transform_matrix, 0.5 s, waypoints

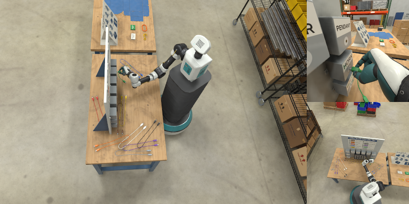R 498 -446 171, 41 -55 -73, -56 -78 27, 1, tips 14 36 123, 16 59 125, 7 46 63, -10 43 56, -22 41 51. Base. Camera 1163 604 1968, -36 -29 -88, -79 61 12
matrix: 0.718 -0.560 0.414 0.498 -0.295 -0.783 -0.547 -0.446 0.630 0.271 -0.728 0.171; gripper: 0.001; thumb: 0.014 0.036 0.123; index: 0.016 0.059 0.125; middle: 0.007 0.046 0.063; ring: -0.010 0.043 0.056; little: -0.022 0.041 0.051
base: 0.000 0.000 0.000

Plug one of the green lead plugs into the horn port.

matrix: 0.717 -0.555 0.422 0.506 -0.290 -0.788 -0.543 -0.449 0.634 0.267 -0.726 0.170; gripper: 0.000; thumb: 0.020 0.068 0.108; index: 0.023 0.026 0.107; middle: 0.007 0.045 0.063; ring: -0.010 0.043 0.057; little: -0.022 0.042 0.051
